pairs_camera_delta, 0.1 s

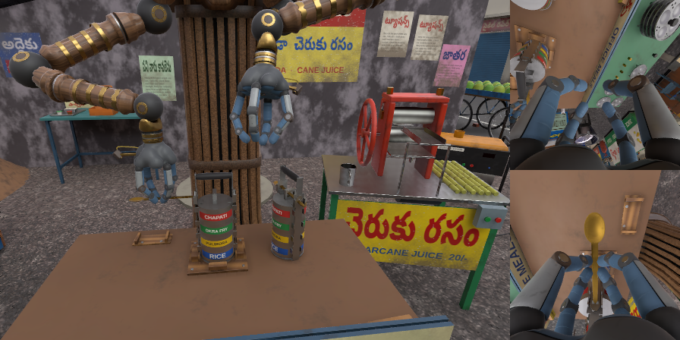R -304 85 947, 1 95 31, 63 -25 74, 18, tips 0 -19 178, 19 0 178, 1 18 179, -18 -1 179. L 11 -85 751, -7 100 -2, 96 6 -28, 49, tips 0 34 179, 34 0 179, -1 -34 179, -34 0 179. Base. Camera 680, 0 -93 -37

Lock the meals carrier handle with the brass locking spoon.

R: position x=+12 y=+0 z=+1 rotation rx=-0.1 ry=+0.1 rz=-0.2 grip=-15 thumb thumb_x=+0 thumb_y=+4 thumb_z=-2 index index_x=-6 index_y=-5 index_z=-3 middle middle_x=-5 middle_y=-7 middle_z=-4 ring ring_x=+7 ring_y=+4 ring_z=-4 | L: position x=+0 y=+0 z=+0 grip=+1 index index_x=+0 index_y=+0 index_z=+0 middle middle_x=+0 middle_y=+0 middle_z=+0 ring ring_x=+0 ring_y=+0 ring_z=+0 | base forward=+0 left=+0 turn_left=+0.0
